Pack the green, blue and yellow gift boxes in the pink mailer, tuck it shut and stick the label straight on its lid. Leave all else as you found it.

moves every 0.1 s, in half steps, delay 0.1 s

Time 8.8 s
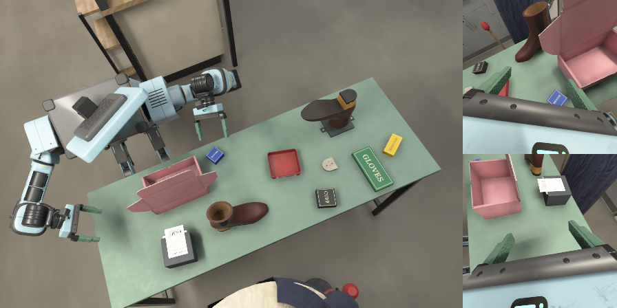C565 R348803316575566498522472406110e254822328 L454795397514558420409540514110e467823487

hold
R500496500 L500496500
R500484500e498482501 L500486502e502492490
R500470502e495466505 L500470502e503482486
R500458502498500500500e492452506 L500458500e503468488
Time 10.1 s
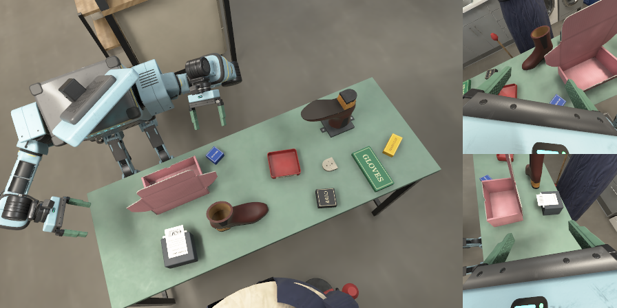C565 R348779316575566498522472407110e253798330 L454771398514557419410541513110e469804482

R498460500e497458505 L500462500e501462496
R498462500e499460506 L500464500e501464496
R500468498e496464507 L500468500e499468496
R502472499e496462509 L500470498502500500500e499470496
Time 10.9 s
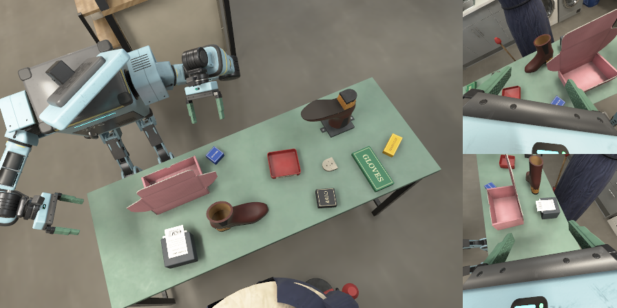C565 R348768316575566498522473406110e251783333 L454760397514558420410540514110e469792480

L500496500
hold
hold
hold
L500498498500500502500
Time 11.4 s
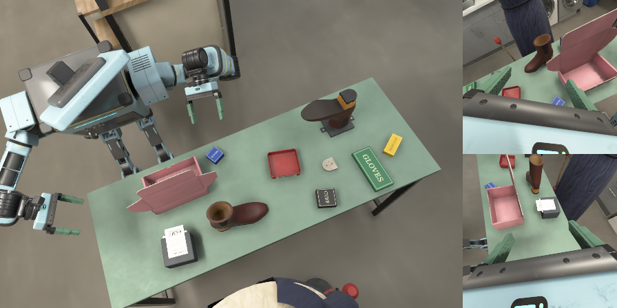C565 R348768316575566498522473406110e251783333 L454760397514558420410540514110e469792480

L501500496499500504500
L500500494501500504500e503504488
L501502490500500506500e502502482
L502502486498498508500e502506484
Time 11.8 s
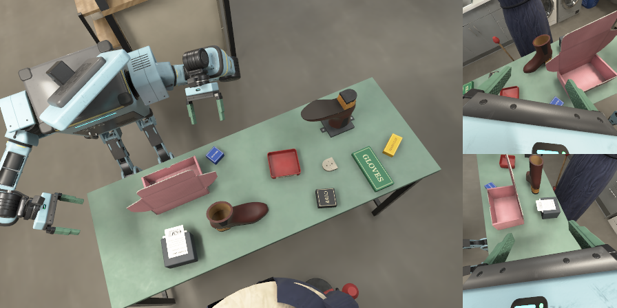C565 R348767316575566498522472406110e251783333 L454760396512558420408538514110e469792479

L500502485498498510500e502508484
L500500484499500512500e503506480
L499502479499500512500e503506478
L498504475499500512500e504506476
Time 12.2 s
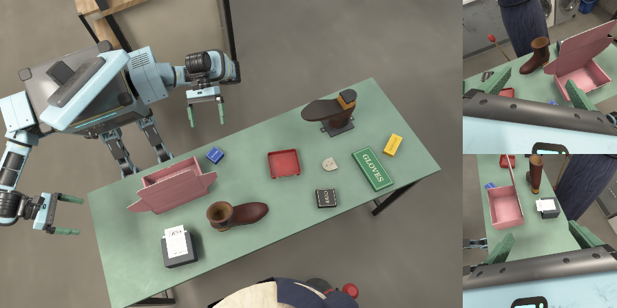C565 R348767316575566498522472406110e251783333 L454761393508558419406530513110e470793475

L497502472500500515500e505506472
L495500470500500516500e505504466
L492500467500500515500e505504464
L490502465500500515500e504502462
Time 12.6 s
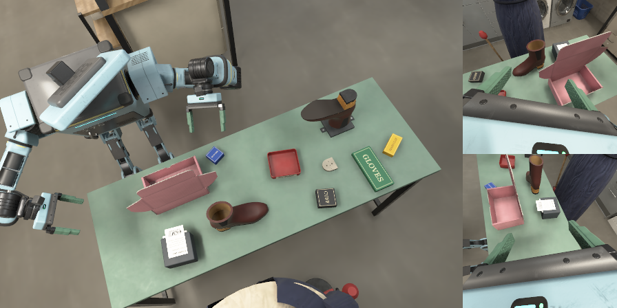C565 R348767316575566498522472406110e251783333 L454761387501559419403520513110e471794469

L489500462500500515500e504500460
L486500459502500515500e505498458
L482498456502502515500e504492453
L480496456503502513500e502488451
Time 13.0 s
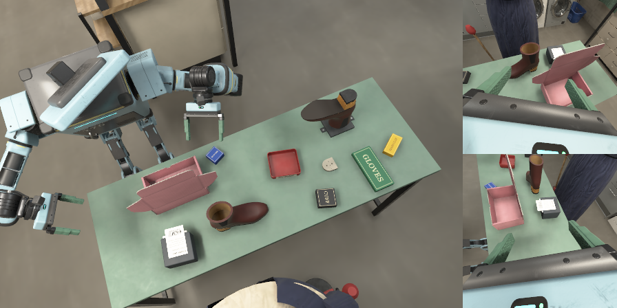C565 R348767316575566498522472406110e252783333 L451761378495560420401509513110e472794461

L478496455505500512500e502486451
L476494455506500510500e502480451
L473494454506500508500e502476451
L471492451506500508500e502472451
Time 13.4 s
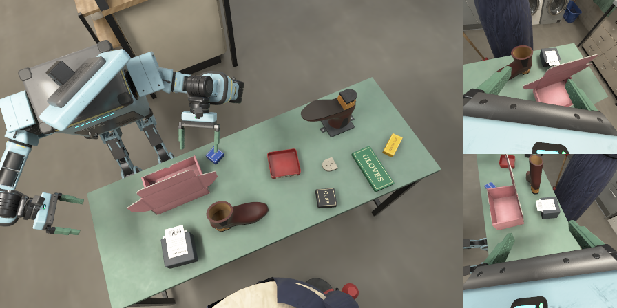C565 R348767316575566498522472406110e251783333 L446761368489562423401499514110e472791450

L473490454507498506500e501468455
L472490458507498504500e499466456
L471490460508496502500e498462458
L473490460508496500500e498458460
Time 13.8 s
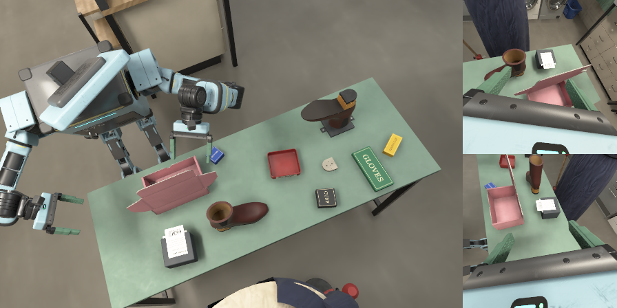C565 R348767316575566498522472406110e251783333 L440758358488566426401495512110e473784440

L475490461507494498500e497456464
L478488464507492496500e496454468
L481490468508492494500e495454472
L485490471506492493500e494454476
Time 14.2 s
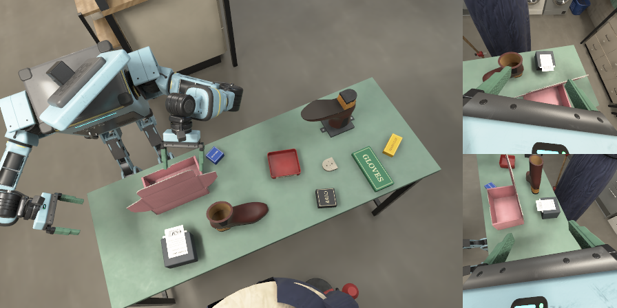C565 R348767316575566498522472406110e251783333 L435756350493571430400496507110e472774431

L488490474506490493500e493452480
L492488475504490493500e492456482
L495486478504488493500e493452488
L497490481504488493500e492454490
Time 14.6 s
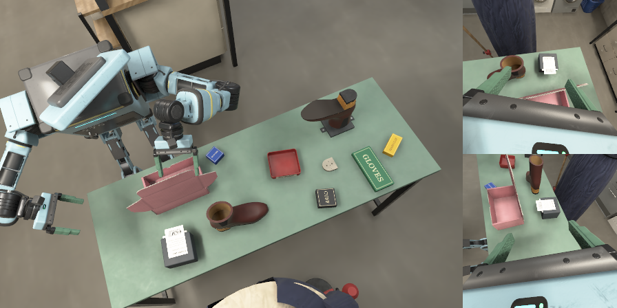C565 R348767316575566498522472406110e251783333 L433754344502574433400501499110e470764426

L500488484502488492500e492458492
L503490486502488492500e494464492
L505486489500488492500e490462498
L506490491502490492500e494468500
